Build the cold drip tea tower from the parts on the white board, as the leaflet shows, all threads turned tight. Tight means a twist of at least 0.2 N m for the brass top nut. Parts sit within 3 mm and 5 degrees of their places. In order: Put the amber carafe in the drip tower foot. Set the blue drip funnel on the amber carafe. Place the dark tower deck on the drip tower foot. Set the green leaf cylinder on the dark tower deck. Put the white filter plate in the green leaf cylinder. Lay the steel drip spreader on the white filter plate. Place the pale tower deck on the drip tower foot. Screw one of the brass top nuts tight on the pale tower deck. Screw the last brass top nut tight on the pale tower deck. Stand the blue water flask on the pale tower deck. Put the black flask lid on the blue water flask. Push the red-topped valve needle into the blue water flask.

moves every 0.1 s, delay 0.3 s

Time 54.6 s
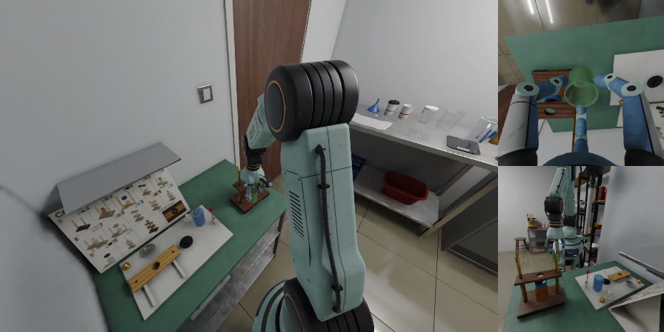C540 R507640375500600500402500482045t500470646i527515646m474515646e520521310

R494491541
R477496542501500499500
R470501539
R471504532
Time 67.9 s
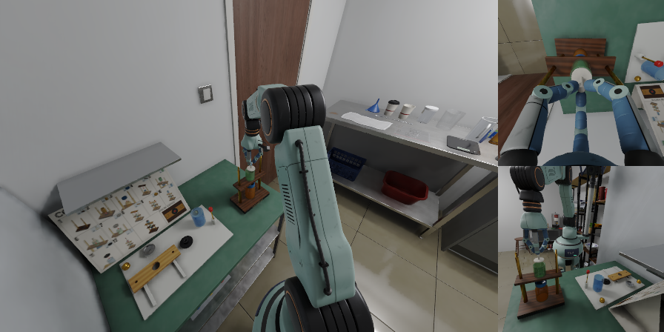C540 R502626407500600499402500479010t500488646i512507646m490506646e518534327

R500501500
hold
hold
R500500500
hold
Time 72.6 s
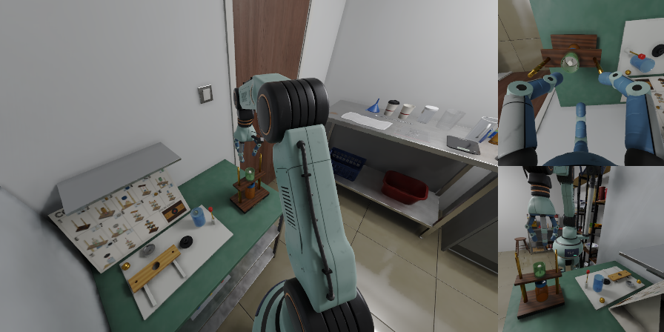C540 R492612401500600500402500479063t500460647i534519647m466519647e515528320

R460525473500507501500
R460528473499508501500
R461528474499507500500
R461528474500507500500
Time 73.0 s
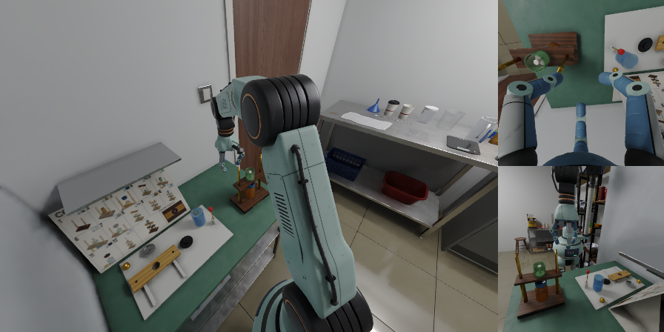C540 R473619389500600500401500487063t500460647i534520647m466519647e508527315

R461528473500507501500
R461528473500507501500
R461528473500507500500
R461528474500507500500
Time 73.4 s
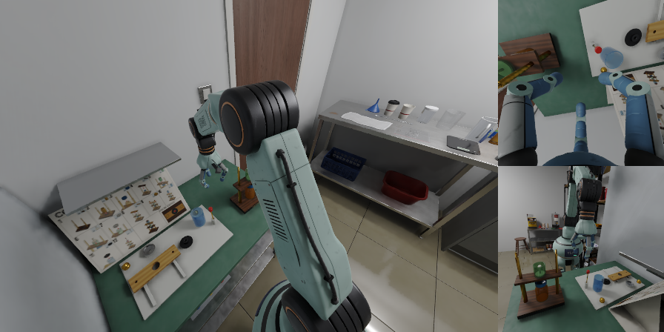C540 R456632377500600500400500498063t500460647i534520647m466519647e499529314

R460528474499508501500
R460528474499508501500
R461528473500507501500
R461528473500507501500
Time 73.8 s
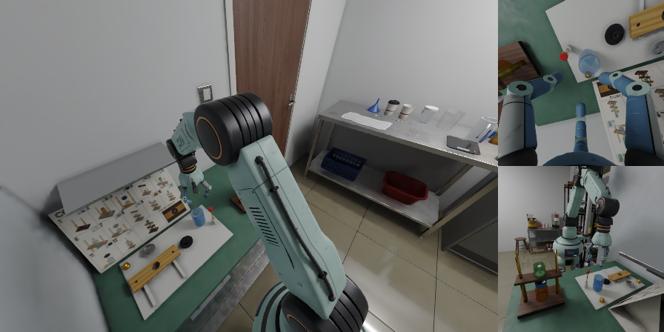C540 R438644366501600500400501509063t500460647i534520647m466519647e489535313

R461528473500507501500
R461528473500507500500
R461527473500507500500
R461528473500507501500
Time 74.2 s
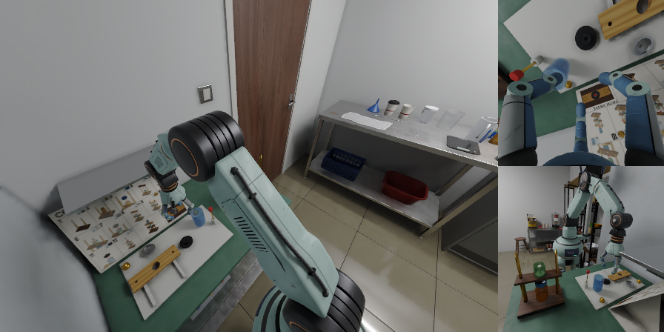C540 R421657355500600500402500520063t500460647i534520647m466519647e476543312

R461528473499508501500
R462527474499508501500
R464526476500506501500
R469523479500505501500
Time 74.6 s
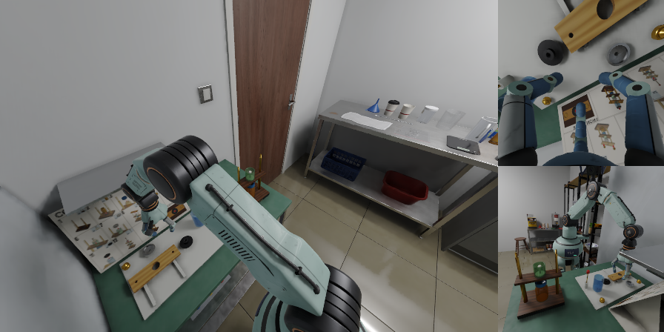C540 R403669343501600500405501531063t500460647i534520647m466519647e464555308

R478516484500504501500
R487509491500503501500
R493504496
R497502498
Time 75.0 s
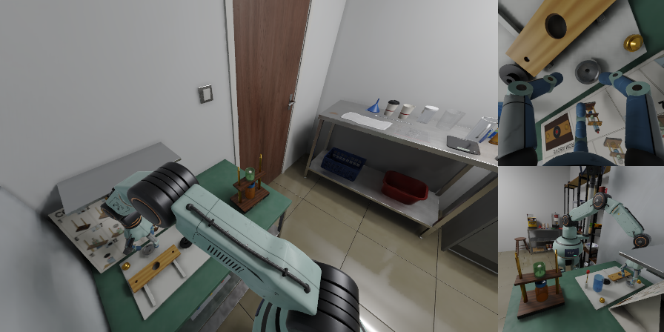C540 R390678334500600500408500539063t500460647i534520647m466519647e455567305

R499501499500500500500
R500501499
hold
R500500500
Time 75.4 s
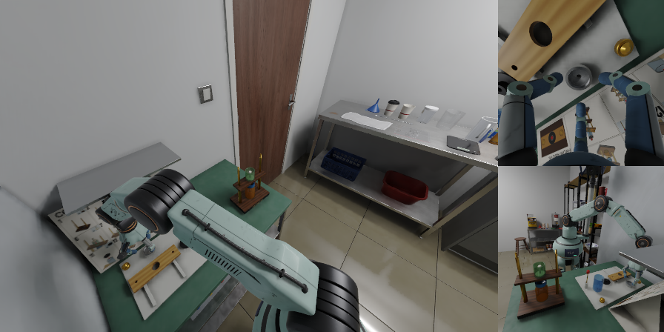C540 R388680333500600500409500540063t500460647i534520647m466519647e454569304

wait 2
R502510500
R504520500
R503521501
R501514501
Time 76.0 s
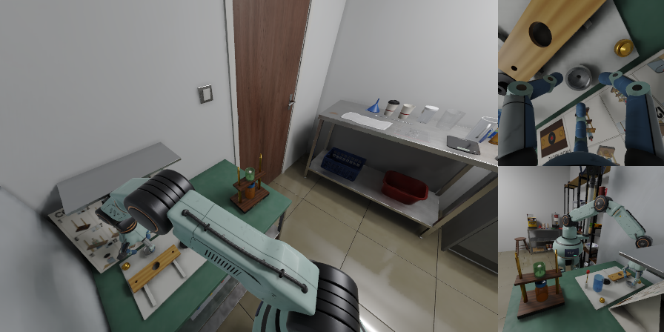C540 R388681333500600500409500540063t500460647i534520647m466519647e453569304

R500508500
R500504500
R500502500
hold
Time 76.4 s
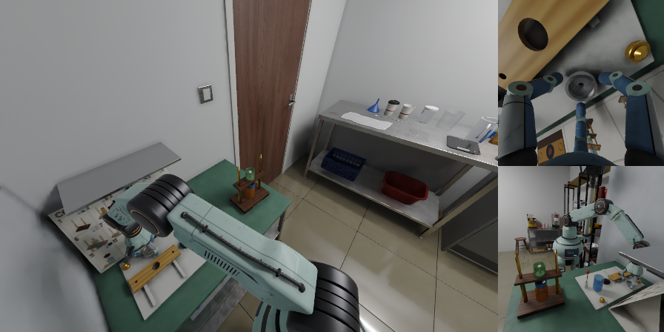C540 R389688333500600500409500540063t500460647i534520647m466519647e452573305

hold
Rt500505500i495497500m505497500
hold
Rt500505500i495497500m505497500
Rt500505500i495497500m505497500
Rt500505500i495497500m505497500
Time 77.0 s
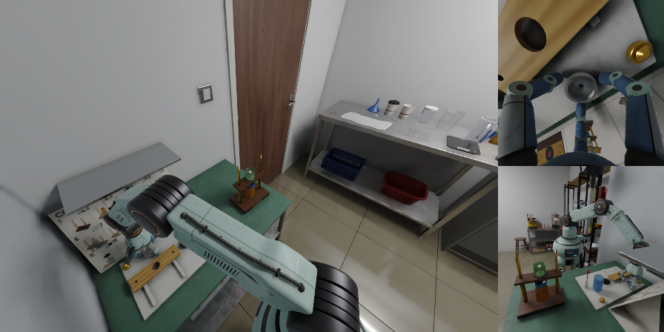C540 R389689333500600500409500540057t500463647i532518647m468518647e452574305

Rt500501500i498499500m501500500
Rt500504499i494497498m505497498
Rt500507497i490494496m509495496
R500499500t500510497i487493495m512493495
R502490502t500509497
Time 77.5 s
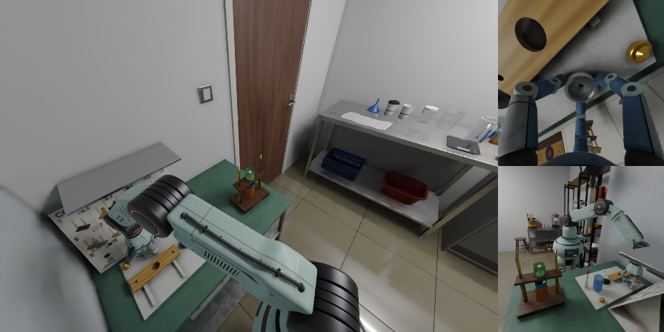C540 R389688333500600500409500540050t500467647i528516648m472516647e452574305

R506480504500499500500m511494496
R516473511500496500500
R527471518500494500500
R534469524500493500500
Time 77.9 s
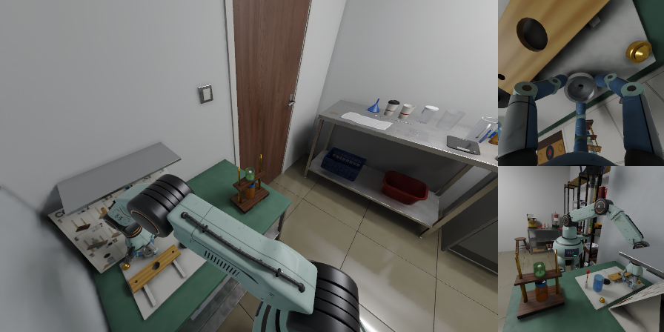C540 R390686334500600500408500540047t500468646i527516647m473515646e454570305

R536469526500492500500
R537469526500492499500
R537469525500492499500
R537468525500492499500
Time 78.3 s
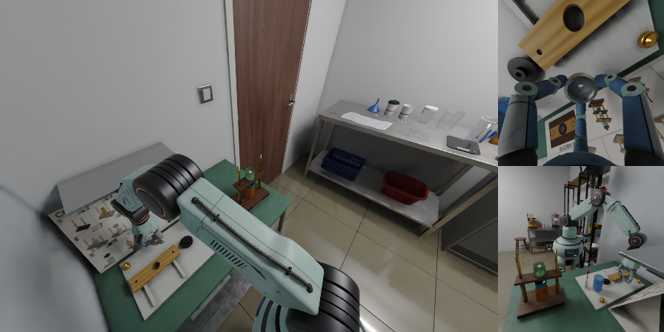C540 R402673342499600500405499531047t500468646i527516647m473515646e464556309

R537469525500492499500
R537469526500492499500
R536469526501492500500
R536469525501492500500
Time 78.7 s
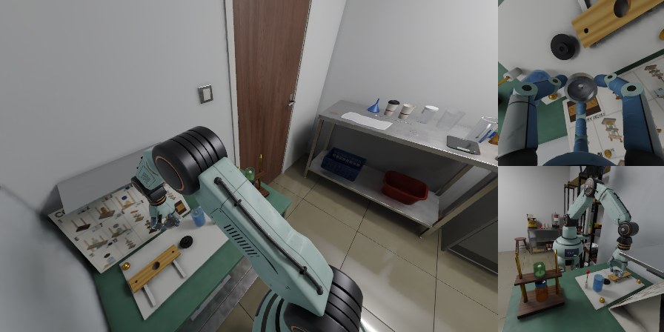C540 R418659352500600500402500520047t500468646i527516647m473515646e476543312

R537468525500492499500
R537469526500492499500
R537469526500492499500
R537469526500492499500
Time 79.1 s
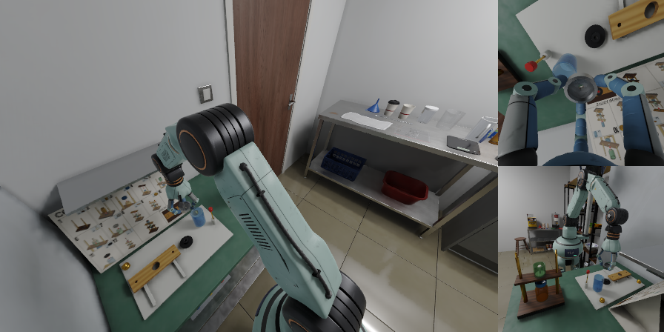C540 R435646363499600500400499507047t500468646i527516647m473515646e488535312

R536469525500492499500
R537469525500492500500
R537469526501492500500
R538471527501492499500
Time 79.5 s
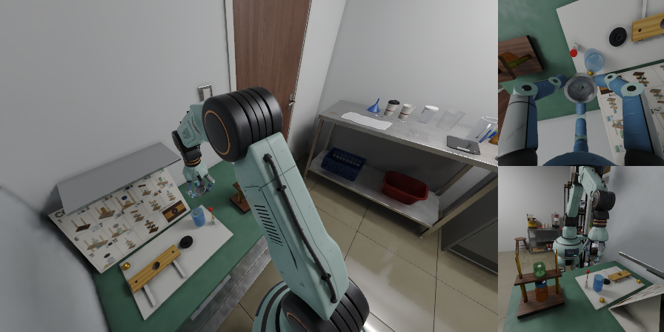C540 R451632374500600500400500495047t500468646i527516647m473515646e498529313

R539475526500493499500
R541480528500495499500
R542487529500497500500
R544495531
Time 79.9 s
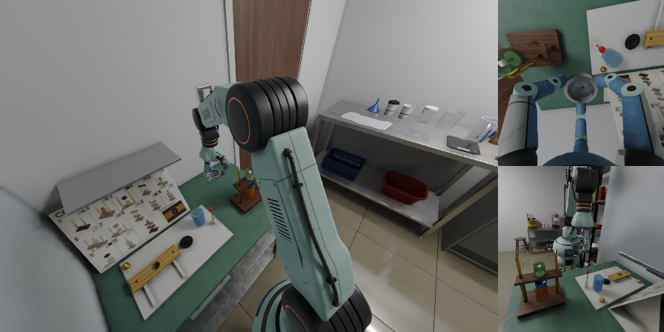C540 R468619385500600500401500483047t500468646i527516647m473515646e507526314

R544502531
R541514529501500499500i489493496m510493497
R537525525
R526534518
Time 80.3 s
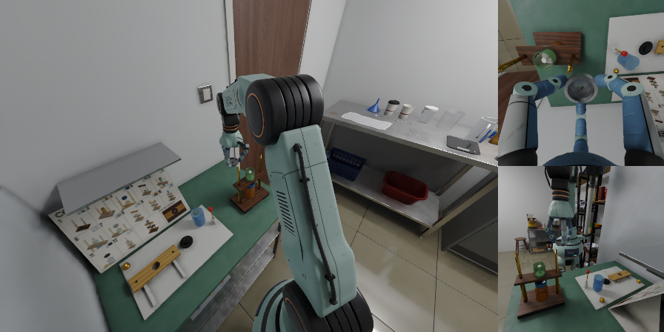C540 R487615398499600499402499479047t500468646i527516647m473515646e514529320

R515538511
R507530505
R502519501
R500509500
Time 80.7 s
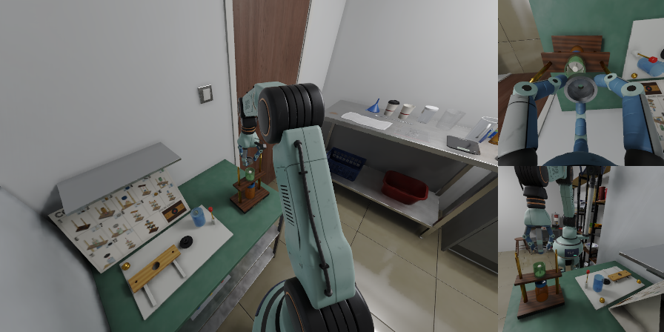C540 R500626407500600500402499479047t500468646i527515647m473515646e517534328

R500504500
hold
hold
R500500499
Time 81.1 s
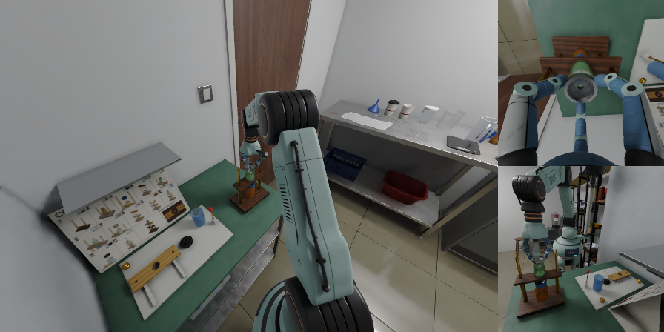C540 R502634408500600500402500479047t500468646i527515647m473515647e517536330

hold
hold
hold
R499501500
R499503500
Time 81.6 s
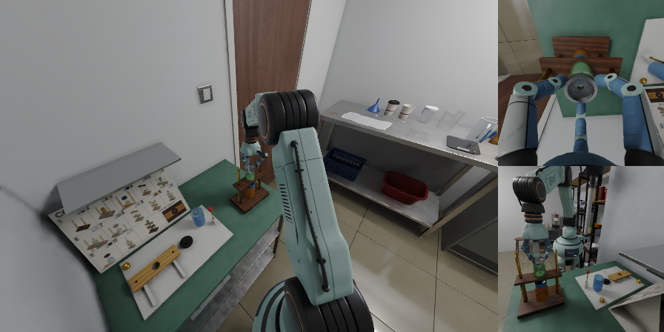C540 R502634408500600500402500479047t500468646i527515647m473515647e517536330

R499505500
R500506500
R500506500
R500506500
R500505500
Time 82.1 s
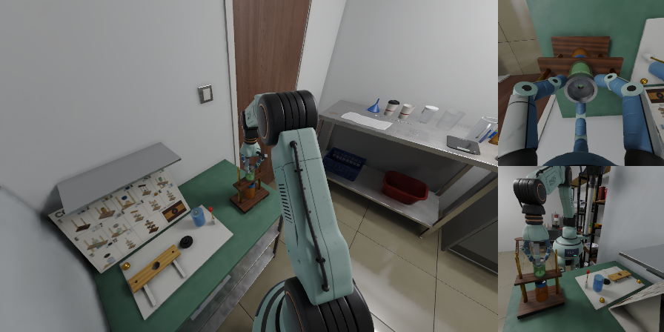C540 R501636408500600500402500479047t500468646i527515647m473515647e517537330

R500503500
R500501500
hold
hold
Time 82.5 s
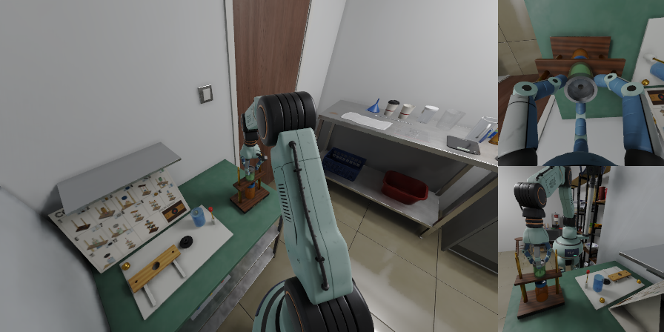C540 R501638408500600500402500479047t500468646i527515647m473515647e516537331

Rt500504499i494496498m505497498
Rt500501500i500500501m501500500
Rt500498500i502501500m498501500
Rt500496500i503502500m496502500
R500500500t500490500i509505499m490505500
Rt500479500i519511500m481511500
R500498500t500483500
R500489500i510506500
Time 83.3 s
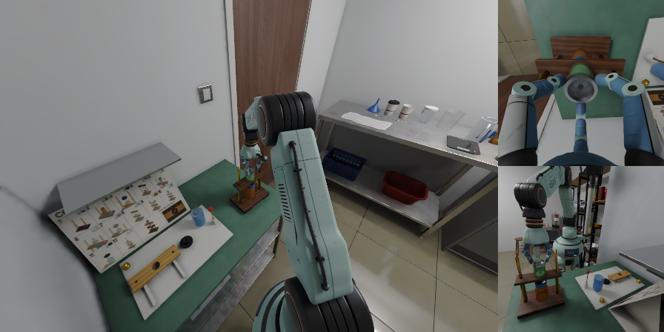C540 R501638408500600500402500479054t500464647i530517647m470517647e516537331

R500477500
R498464498m499501500
R496455495
R489455489
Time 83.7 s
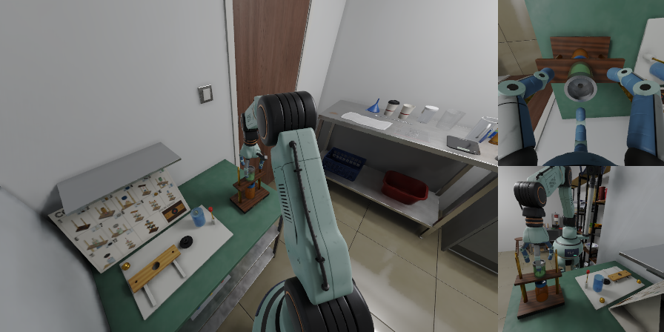C540 R501635408500600500402500479092t500446647i547527647m453527647e517536329

R480462482
R471478474
R465495468499502500500
R463510466499505500500
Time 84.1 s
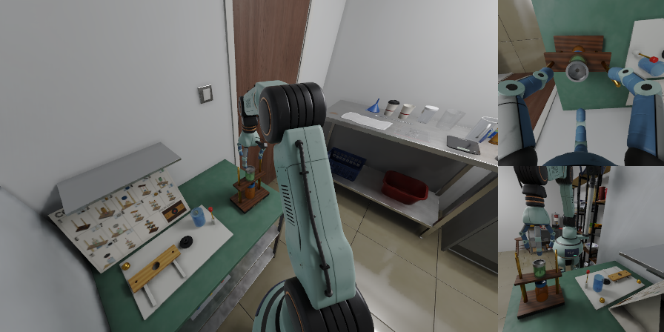C540 R498617404500600501402500479093t500445647i547527647m452527647e516529321

R463519466499508500500
R464524466499510500500
R465526468500511501500
R465528468500511501500
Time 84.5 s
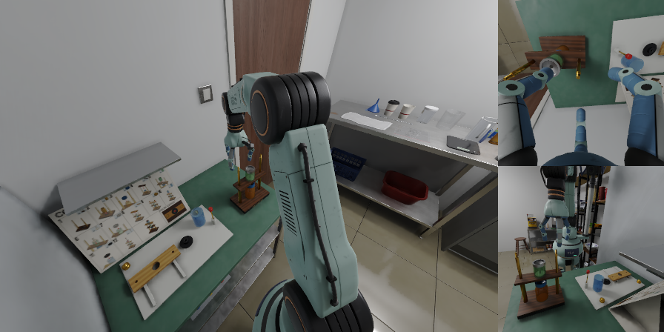C540 R483616391501600500401501484093t500445647i547527647m452527647e511525314

R466528468500511500500
R466527468499512500500
R466527468499512501500
R466527469500511501500
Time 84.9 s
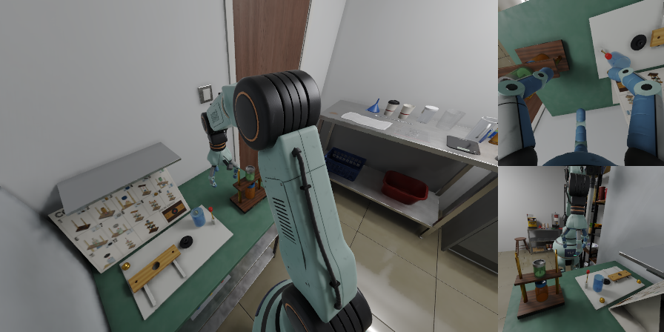C540 R467628377501600500400501501093t500445647i547527647m452527647e504525310

R466528468500511501500
R465527467499511501500
R465528467499512500500
R466527469500512500500
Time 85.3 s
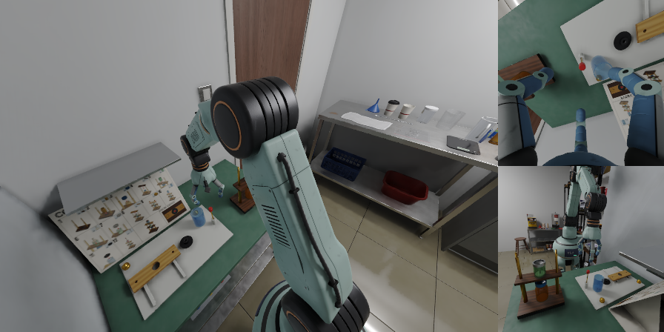C540 R452640363501600501402500518093t500445647i547527647m452527647e496528308

R466527468500511501500
R466527468499511501500
R466528468499511501500
R465528468500511501500
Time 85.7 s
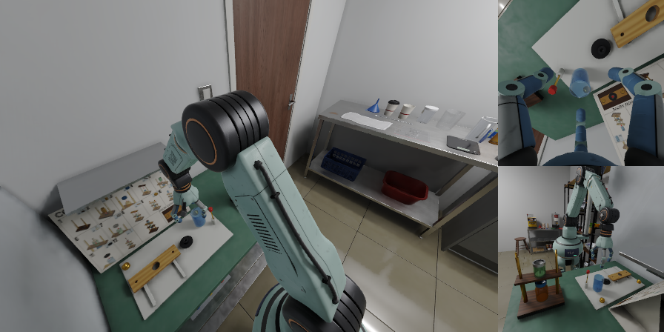C540 R437652349501600501406501535093t500445647i547527647m452527647e485533307

R466527468500511500500
R466527468499512500500
R466527468500512501500
R469525470500510501500
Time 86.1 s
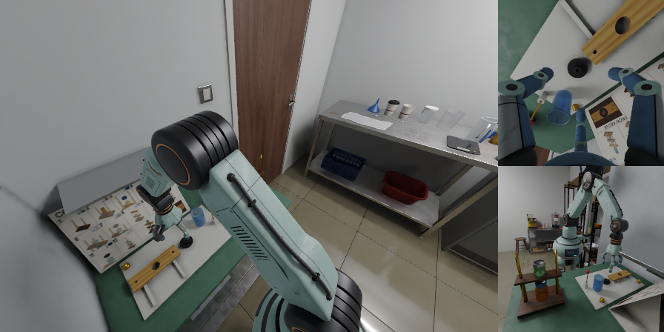C540 R421664335501600500414500550093t500445647i547527647m452527647e473541304

R473521475500508501500
R481516482500506501500
R489510489499504501500
R495504495499502501500
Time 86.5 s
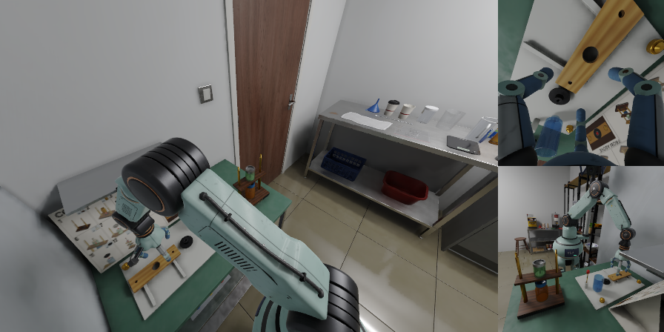C540 R407675322501600500423501564093t500445647i547527647m452527647e462551299

R497501498500501500500
R498501499
hold
hold
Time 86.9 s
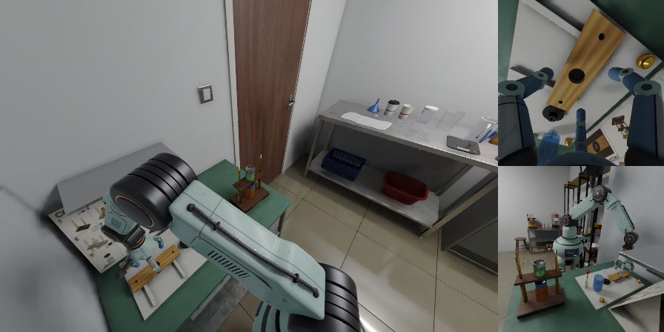C540 R402679318500600500427500568093t500445647i547527647m452527647e459554298

hold
R500510500
R500519500500501501500
R500519500
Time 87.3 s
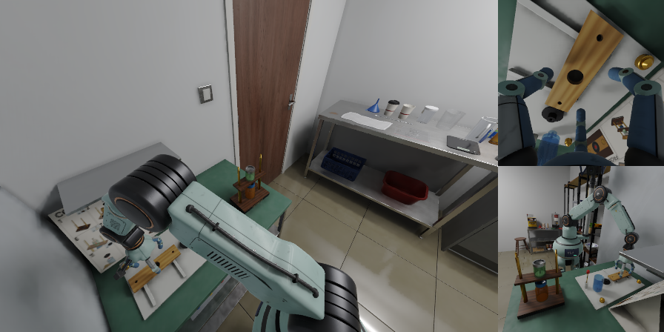C540 R402679318500600500427500568093t500445647i547527647m452527647e459554298

R500514500500500500500
R500508500
R500504500
hold
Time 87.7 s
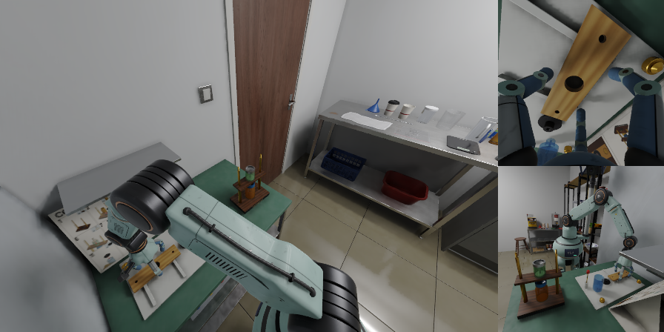C540 R402686318500600500427500569093t500445647i547527647m452527647e456559299

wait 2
Rt500505500i496498500m504498500
hold
Rt500505500m504498500
Rt500505500i496498500m504498500
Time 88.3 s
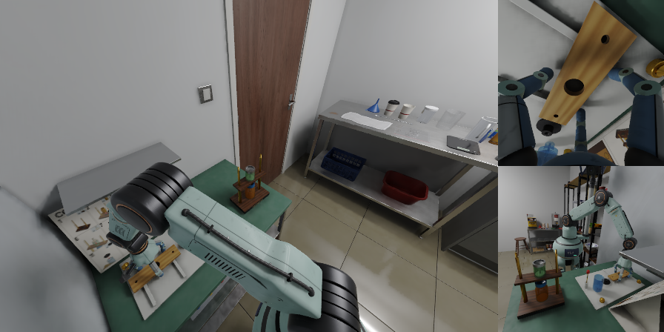C540 R402687318500600500427500569093t500446647i547527647m452527647e456560299

Rt500505500i496498500m504498500
Rt500505500i496498500m504498500
Rt500499500i500500499m504497500
Rm504497500
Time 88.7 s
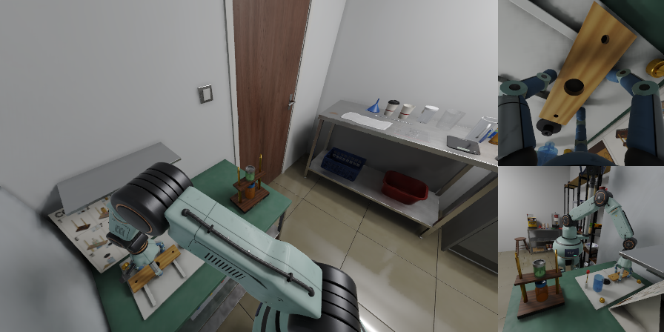C540 R402687318500600500427500569082t500452647i542525647m457525647e456560299

Rm504497500
Rt500503500i497498500m501498500
Rt500508499i493495500m505496499
Rt500511499i488493499m509494498
R501495501t500511498i490493498m510493497
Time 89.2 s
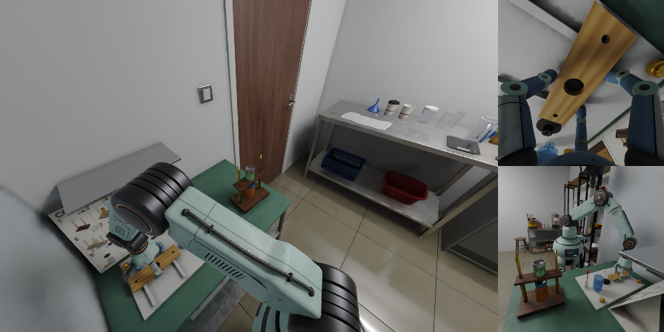C540 R402687318500600500427500568078t500451647i541524646m461523647e456560299

R503486503t500513498i492492498m510492498
R511478508i495493499m507491499
R523474515t500512498i496492499m505491499
R532471522500501500500
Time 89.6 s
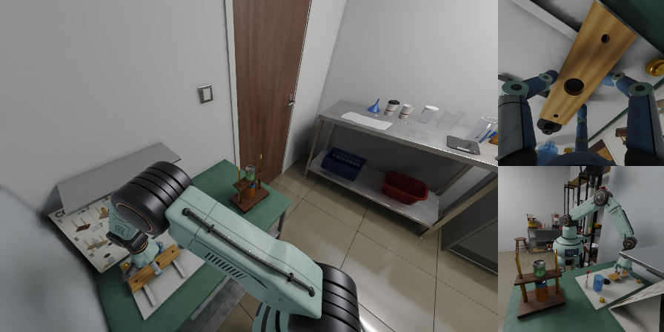C540 R403685319500600500427500569070t500453647i534523646m466523646e457558299

R537471526m504490498
R538472526500501500500i497491498
R538473526
R538473526500501499500i497491499m503490498
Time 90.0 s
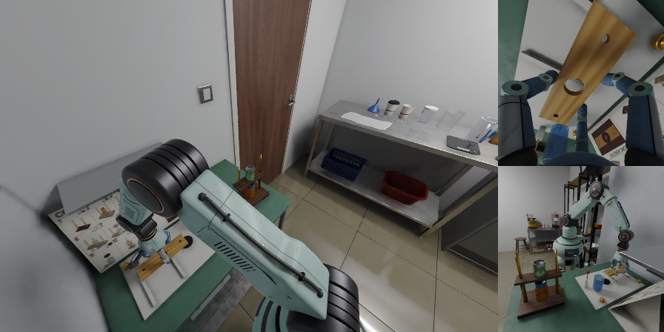C540 R415673327499600500428500569069t500453647i534522646m466522646e468545302

R538472527
R539472527500501499500
R538473526i498492499m502490499
R538473526500501499500
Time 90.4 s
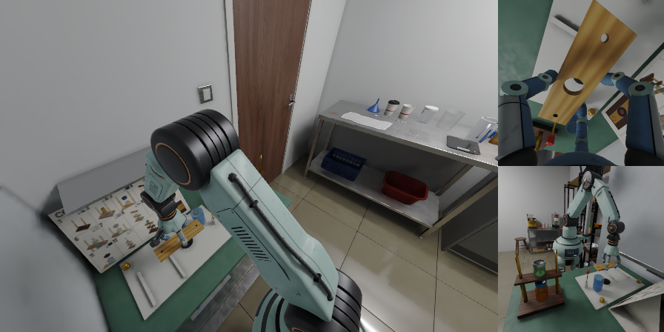C540 R432661338499600500429500570069t500452647i534521646m466521646e481535305

R538473526500502499500
R539472527i499491499m502491499
R538472527
R538472526501501499500
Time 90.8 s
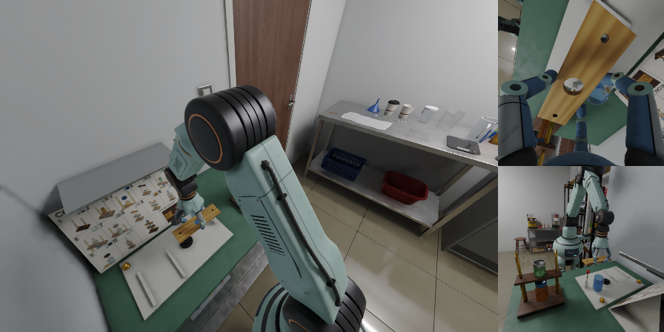C540 R449649349499600499430500571070t500452647i534521646m466521646e495527305

R538473526
R538473526500501499500
R538472527
R538472527500501500500
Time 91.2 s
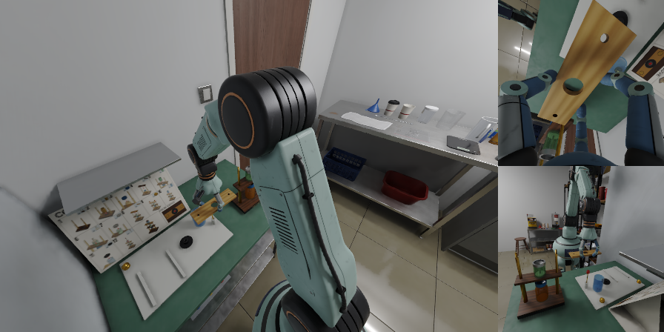C540 R466637360500600500431500572070t500452647i534521646m466521646e506521304

R539473526
R539474526501501499500
R539474527501501499500
R540478527500501499500
